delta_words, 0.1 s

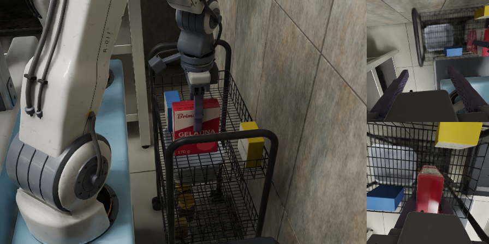R 26 543 696, 0 100 0, 15 0 -99, 35. L -31 341 915, 0 100 0, 15 0 -99, 80. Camera 1129, 0 62 78, 100 0 0

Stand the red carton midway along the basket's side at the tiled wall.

R up 7 close 5
